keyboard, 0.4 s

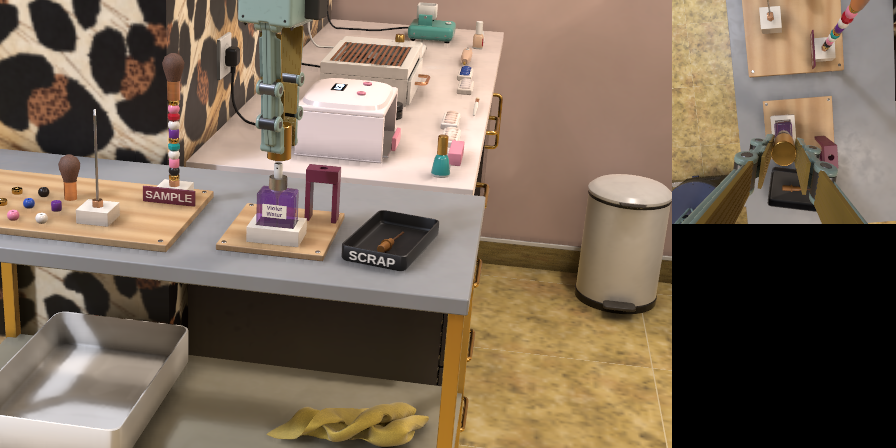R -61 451 1551, 0 100 0, 38 -1 92, 33. Camera 1424, 2 35 93, 100 -4 0

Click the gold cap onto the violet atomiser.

> a1 f5 s1 x10
